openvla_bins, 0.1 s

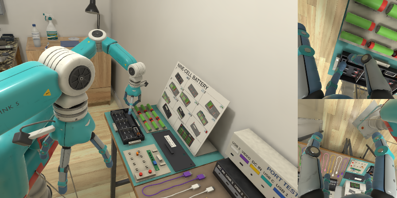R -160 132 455, -11 84 53, 6 -53 85, 126, tips 0 -73 123, 72 0 123, 0 72 123, -72 0 123. L -97 28 1139, -17 81 56, 98 16 7, 11, tips 0 12 123, 96 0 109, 0 -12 123, -96 0 109. Base. Camera 699, 11 -84 -53

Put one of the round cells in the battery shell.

128 128 128 128 128 128 255 128 128 128 128 128 128 128 128 128 128 128 128 135 128 132 129 108 111 22 128 128 128 128 128 128 128 128 128 128 128 128 128 128 128
